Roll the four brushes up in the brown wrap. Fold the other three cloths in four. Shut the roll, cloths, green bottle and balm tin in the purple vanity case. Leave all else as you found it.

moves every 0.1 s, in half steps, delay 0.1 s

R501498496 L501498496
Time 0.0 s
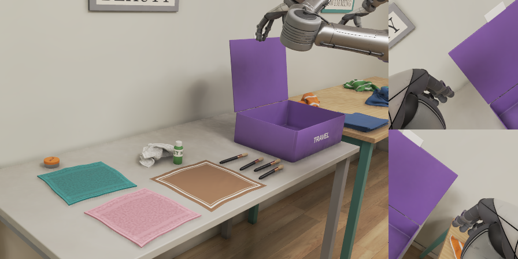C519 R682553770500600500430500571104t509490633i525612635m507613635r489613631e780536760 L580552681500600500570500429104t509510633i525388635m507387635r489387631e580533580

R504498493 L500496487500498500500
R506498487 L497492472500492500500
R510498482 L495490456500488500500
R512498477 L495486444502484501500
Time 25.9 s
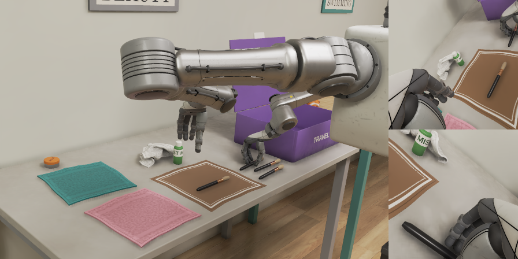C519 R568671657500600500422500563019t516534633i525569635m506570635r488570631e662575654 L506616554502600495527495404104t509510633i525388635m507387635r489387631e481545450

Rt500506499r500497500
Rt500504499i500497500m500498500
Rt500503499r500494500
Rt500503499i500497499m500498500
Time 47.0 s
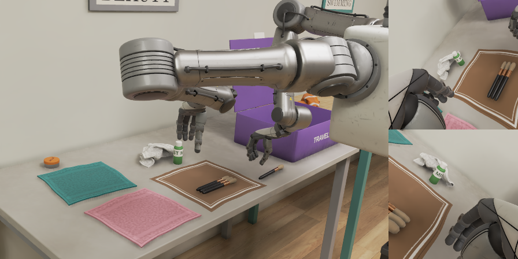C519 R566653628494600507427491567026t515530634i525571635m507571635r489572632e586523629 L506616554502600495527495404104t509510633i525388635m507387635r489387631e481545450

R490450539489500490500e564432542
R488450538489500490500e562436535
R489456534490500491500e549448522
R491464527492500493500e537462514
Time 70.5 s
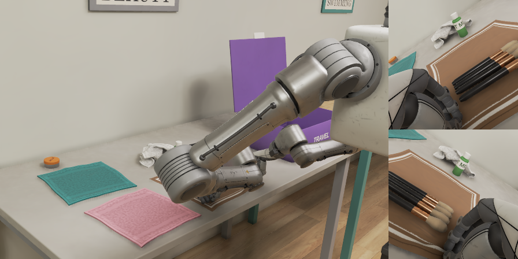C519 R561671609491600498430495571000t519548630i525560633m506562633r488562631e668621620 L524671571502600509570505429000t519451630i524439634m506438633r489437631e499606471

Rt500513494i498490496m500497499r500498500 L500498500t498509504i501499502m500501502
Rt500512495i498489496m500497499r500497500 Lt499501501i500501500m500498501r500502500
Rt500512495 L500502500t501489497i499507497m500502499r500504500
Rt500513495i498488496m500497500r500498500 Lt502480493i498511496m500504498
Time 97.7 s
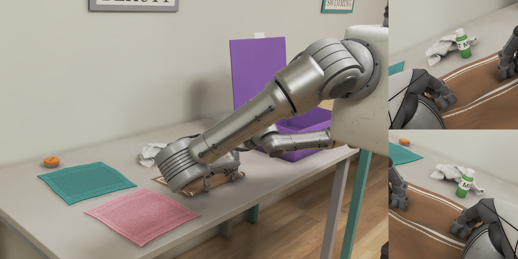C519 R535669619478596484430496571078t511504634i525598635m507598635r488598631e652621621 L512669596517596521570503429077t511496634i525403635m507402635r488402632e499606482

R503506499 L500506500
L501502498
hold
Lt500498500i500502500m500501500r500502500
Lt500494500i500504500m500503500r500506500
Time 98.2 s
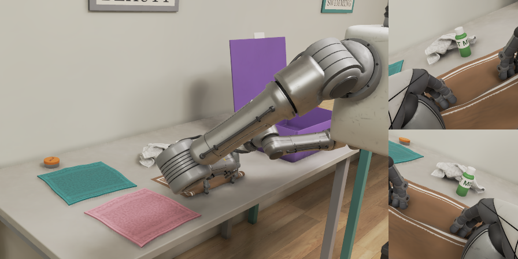C519 R535670619478596484430496571077t511504634i525598635m507598635r488598631e652621621 L512670596517596521570503429077t511496634i525403635m507402635r488402632e499606482

Ri500499500m500499500r500499500 Lt500490500i500506500
R500500500 Lt500490500i500506500m500504500r500505500
Rt500501500i500498500m500498500 Lt500493500r500504500
Rt500504500i500497500m500499500r500496500 L502500501t499498500i499500500m500501500r500502500
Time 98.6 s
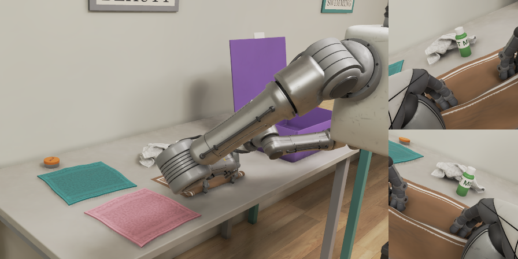C519 R535670619478596484430496571076t511504634i525596635m507597635r488598631e652621621 L512670596517596521570504429063t512488634i525410635m507407635r489408631e499606482

R500500500t500509500i499495500m500498500r500494500 Lt499502500i500498500r500499500
Rt501513500i499494500m500497500 L499500502t499504500i500496500r500497500
R499498502500500500500t501513500i500494500m500496500r500495500 Lt500502500i500499500m500501500r500499500
Rt500512500i500493500m500495500r500495500 Lt500502500
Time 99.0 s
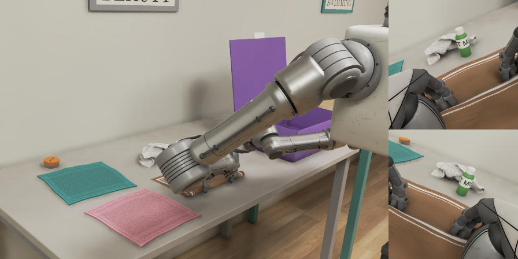C519 R535670619478596484430496571068t512510634i525593635m507595635r488594631e652621621 L512670597517596521570503429067t512490634i525407635m507406635r489407631e499606483

R500500500t500511499r501494500 L500500500t500500499m500502500
R500500500t500511499m500494499r501498500 Lm500501500r500504500
R500502500t500511499i499493500r500498500 L500500500t500494500i500503500m500502500r500506500
Rt500511499m499493499r500498500 L499500502t501489500i500507500m500504500r500506500
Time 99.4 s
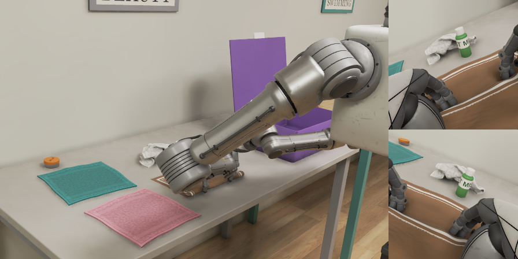C519 R534669619478596484430496571066t512511634i525591635m507596635r489589631e652621621 L512670597517596521570504429065t512489634i524408635m507408635r489409631e499606483

R500502500499500497500t500511500m499493500 Lt501487500i500507500r500505500
R500504500t500507500i500496500m499494500 L499500502498500499500t500489499i500507499m500505499r500505500
R500506500t500507500i500496500 Lt500490499i500507499m500506499r500506500
R500508500t500506499r500499500 L499500502t500491499
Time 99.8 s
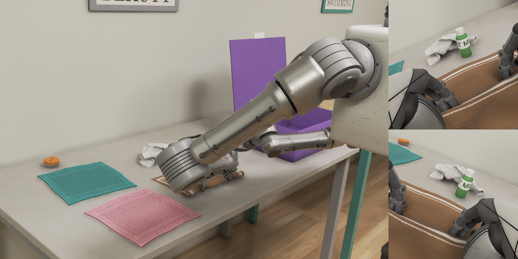C519 R534669620478596484430496571065t512511634i525591635m507595635r488587632e651621621 L511669597517596521570503429053t513482634i525414635m507412635r489414631e499606484

Rt500507499 Lt500490499i500507500r500505500
R500506500t500507500r500499500 L500502500t500489499m500505500r500502500
Rt500507500r500499500 L500504500t500491499
Rt500507500 L500504500499500497500t500493499i499504500
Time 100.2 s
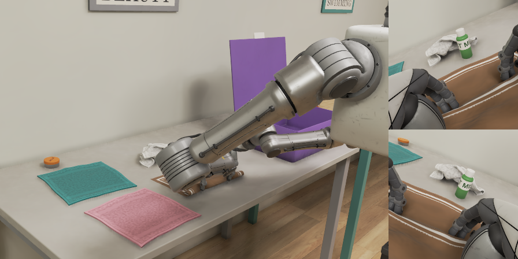C519 R533669620478596484430496571066t512511634i525590635m507595635r488587632e650620622 L511669598516596521570504429051t513482634i525416635m507414635r489416632e499606484

R500506500t500508500 L500504500t500493499
Rt500508500r500499500 L500506500t500493499
R500506500497500497500t500508500 Lt500493499
Rt500508500 L503506499t500493499
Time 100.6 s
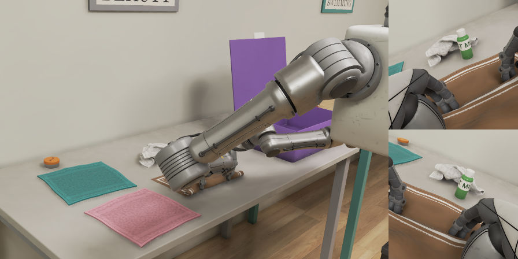C519 R533669621479596484430497571066t512511634i525590635m507594635r488586632e650620622 L510669598517596521570503429051t513482634i525417635m507414635r489416632e498605484

Rt500508499r501499500 L503506499t500493499
R503506499t500508499 L503506499t500493499
Rt500508499 L503506499t500493499
R501506498t500508500 L503506499t500493499
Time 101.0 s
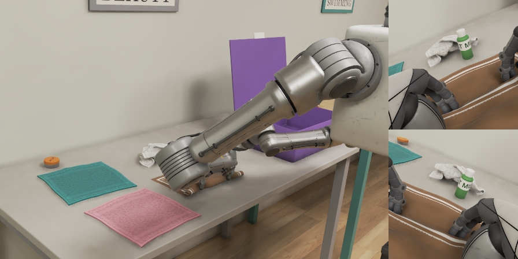C519 R533669621479596483430497571065t512511634i525590635m507595635r488586632e650620622 L510669599517596521570503429050t513482634i525417635m507414635r489416632e498605484

Rt500508500i499496500r500499500 Lt500493499
Rt500508500 Lt500493500
Rt500508500 Lt500493500
Rt500508500 Lt500493499
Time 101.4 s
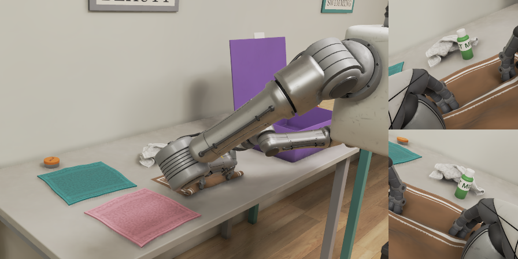C519 R533669621479596483430497571066t512511634i525590635m507594635r488585632e650620622 L510669599517596521570503429051t513482634i525417635m507414635r489416632e498605484

Rt500508500 Lt500493499
Rt500508500 L503506499497500497500t500493499
R503504499494500494500t500508500 L500504500494500494500t500493499
R500502500489500490500t500508499 L500502500489500490500t500493499
R499498502486500485500t500508499 L500498500485500487500t500493499
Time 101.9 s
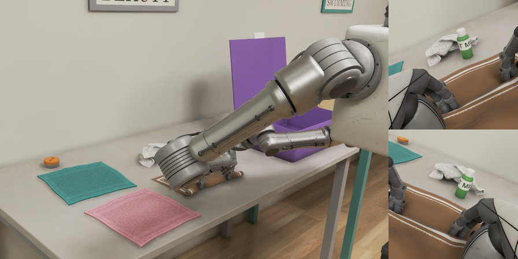C519 R533668621481596481430500571065t512511634i525590635m507594635r488585632e648619623 L510669599519596519570500429050t513482634i525417635m507414635r489416632e497603486

R497496501485500482500t500508499 L499498502484500484500t500493499e476464530
R497496501483500482500t500508500 L499496502482500484500t500493499
R497496501482500484500t500508500 L499496502483500482500t500493499i500503500
R499496502482500484500t500508500i500496500 L499496502483500482500t500493499
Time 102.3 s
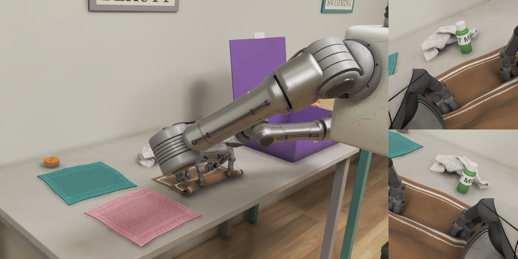C519 R532667621491595471431515571065t512511634i525590635m507594635r488585632e643615627 L509667599529595509570485430049t513482634i524418635m507414635r489416632e493596492

R500496500484500484500t500508500e469472519 L499496502482500484500t500493500i500503500m500504500
R497496501485498482500t500508500 L499496504484500484500
R497496503485498482500t500508500m500495500 L497498503484500484500t500492499i500503500
R497496501484500484500t500508500r501499500 L497498501483500486500t501492499m500505500
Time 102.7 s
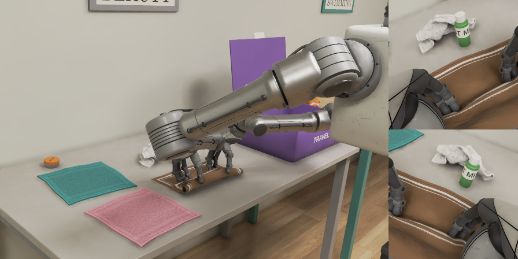C519 R532666622502592460433530568064t512511634i525589635m507593635r488585632e637609631 L509666600540592498567470432047t513481634i524420635m507415635r489416632e490591497

R499498502485500487500t500508499i500497500m500495500 L499498502485500487500t501492499
R500498500489500488500t500507499 L501498503489502490500t500492499i500501500
R500498500492500491500t500508499m500494500 L502498501492502491500t501492499
Rt500508500i500498500 Lt501492499i500501500r500502500
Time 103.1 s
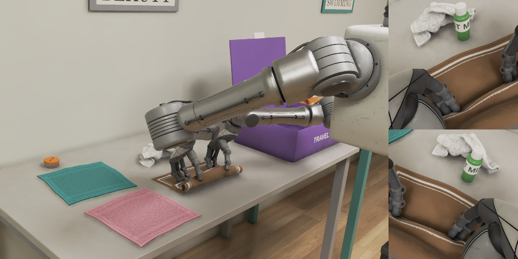C519 R531665622509588453436542565061t512513634i525586635m507593635r488585632e633607632 L509666600547588490564458435046t513481634i525421635m507416635r489417632e490588502

Rt500508500 Lt501492499
R501500496t500508500 Lt501492499
Rt500508500r500499500 Lt501492499i500501500
Rt500508500 Lt501492499
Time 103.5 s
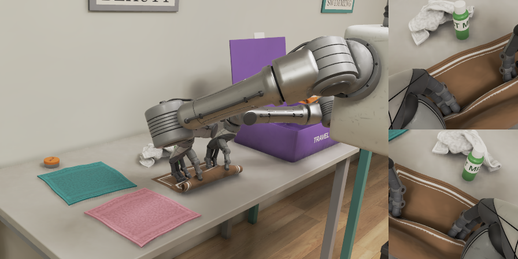C519 R531664622510587452437543564058t513514634i525585635m507591635r489584632e633606632 L509665600548587489563457435044t514480634i525422635m507417635r489418632e490587502

Rt500508499i499497500m499495500r500498500 Lt500493499i500502499m499504499r500502500
Rt501509499 Lt500494499i500504499m499504499
Rt501511499i500497500m499495500 Lt500497500i500502500m500503500
Rt501513499i500497500m500494500r500498499 Lt499498500i500502500m500502500r500502500
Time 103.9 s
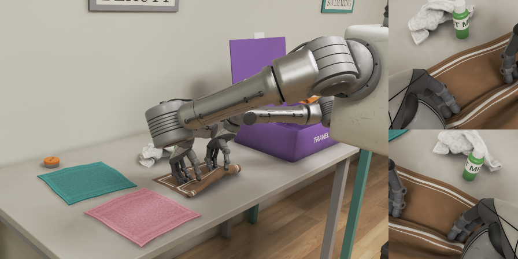C519 R531664622510587452437543564054t513515634i524582635m507588635r488583632e632606632 L509666600549587489563457435029t515470633i525425634m506422634r489420632e490588502

Rt501513499i500497500 Lt499497500i500502500m500503500
Rt501513498r500498500 L500498500t500495499i500504500m500504500r500502499
Rt501514498i500498499m499493499 Lt500494499i500504500m500504500r500502499
Rt501514498 Lt499498500
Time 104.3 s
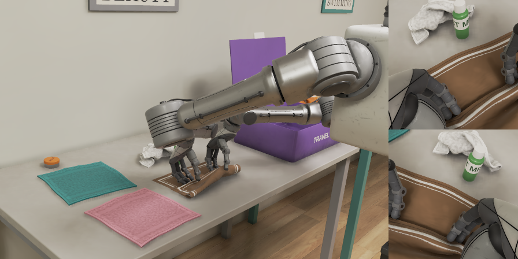C519 R531664622510587452437543564052t513516634i524579635m507589636r488581631e632606632 L509666600549587489563457435023t516466633i525428635m506425635r489422631e490587502

Rt501514499m499492499r500498500 Lt499500501m500503500
Rt501513499 Lt499507502i500497501m500502500r500504501
Rt501513499
Rt501514499r500498500
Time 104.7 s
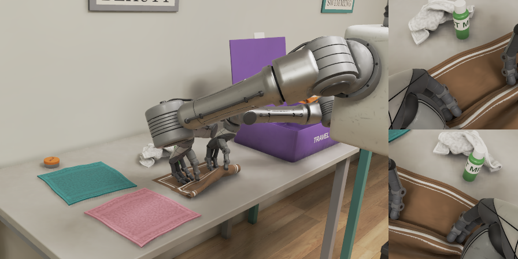C519 R531664622510587451436543564051t513516634i524577634m507588636r488579631e632606632 L509666600549587489563457435024t516468634i525429635m506426635r489425631e490587502

Rt501514498 Lm500502500r500501500
Rt501514498
Rt501514498i500499500
Rt501514499
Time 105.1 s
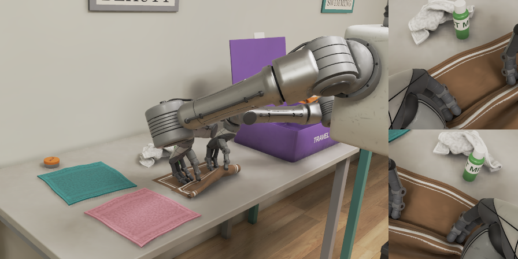C519 R531664622510587451436543564051t513516634i524577634m507589636r488578631e632606632 L509666600549587489563457435028t515471634i525427636m506426636r489427632e490587502

Rt501514499 Lt500501500
R504506499503502503500t501514499 L503498499501500503500t500502500i500499500m500501499r500499500
R505506497508502507500t501514498 L503498499503500503500t500501500m500502499
R506508496511500510500t501515498 L501496498506500506500t500503500i500497500m501499499r500497500
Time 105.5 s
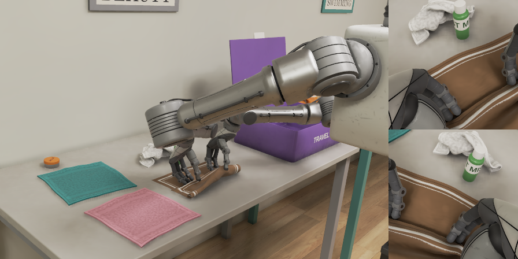C519 R531664622509588453436541565051t513515634i524577634m507588636r488577631e634607632 L509666600548587490563458435029t515472634i525427636m506427635r489426632e490588502

R506510494515500513500t501515498 L501494498508500509500t500501500i500499500m501500500r500499500
R508512494516500516500t501515498 L501494498510500509500t499503500i500497500m500496500r500497500
R509512492516500516500t501515498 L503496499510498509500t500501500i501500500m500498500r500499500
R508514494514502515500t501513499i500501501m500492499r500501500 L503496499510500509500t499503500i500497500m499496500r500497500
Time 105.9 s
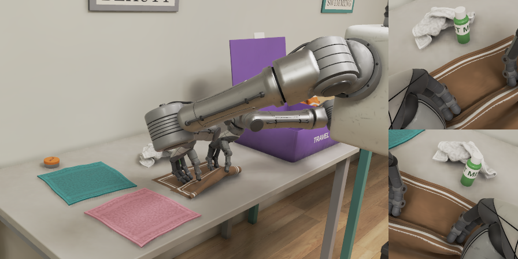C519 R532665622500593462432528568052t513515634i524577634m507590636r488577631e639611630 L508665600542590495566465433034t514474634i525424636m507425635r489424632e490590498

R508512494512502514500t501507500i500505501m500493499r500505500 L504494499510500509500t500501500i500499500m500499500r500500499
R508512494511500512500t500501500i500510501m500496499r500509500 L505494497508500509500t500503500i500497500m500497500r500497500
R508512494510500509500m499495500 L506494496507500511500t500501500i500499500m500499500r500499500
R508514494510500509500t500499500i501515501m499498500r500508500 L506492496508500513500t500503500i500497500m500497500r500497500e501506490
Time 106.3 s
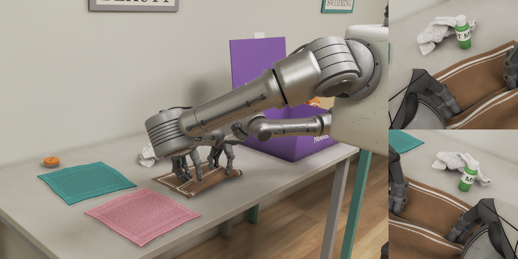C519 R532666621491595471430515570054t512514634i524578634m507591636r488584631e644615627 L509664600536593501568474431038t514477634i525422636m507422635r489421631e491592495

R508514494510500509500t500501500i501513501m499495499r500502500 L509492492508500513500t500501500i500499500m500499500r500499500
R508514494508500507500t500498500i501517501m500498499r500504500 L509492490508500513500t500502500i500498500m500498500r500498500
R508514494506502506500t500500499i500509500m500497499r500501500 L511492493508502513500t500501500i500500499m500499500
R506508494506500506500t500498500i500502500m500502500r500504500 L511492493506502513500t500502500i500499500
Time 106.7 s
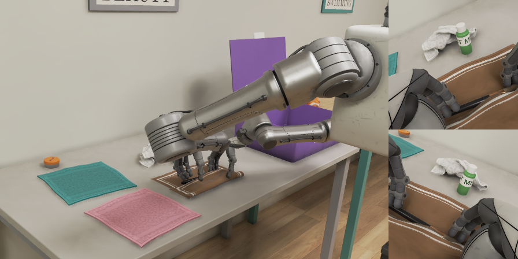C519 R533668621484596478430505571064t512511634i525594636m507589635r488589631e648618624 L510662599527596507570486430042t514478634i525420636m507420635r489419631e491594492

R506506494506500506500t500499500i500498500m500503500 L511494493505500512500i500499500m500499500r500499500
R506506494504500506500t499495500i500501500m500507500r500506500 L508494494503500509500
R506504496503500503500t499495500i500502500m499507501r500506500 L508494496504500508500
R503502497503500503500t499495500m499506501r500504500 L504496495
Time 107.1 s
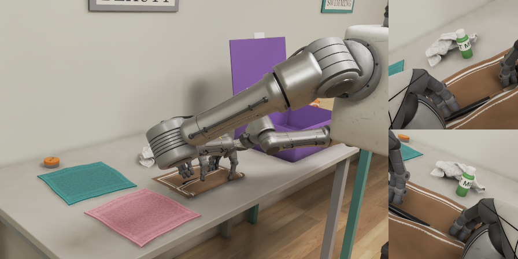C519 R534669620480596482430499571071t511507634i525594635m507595635r488594631e650620622 L511661598519598510570494429044t514480634i525419635m507419635r489418631e492596490

Rt500499500m500502500
Rm501499500
hold
Rt500501500m500499500e495494509 Lt500498500i500501500m500501500r500501500
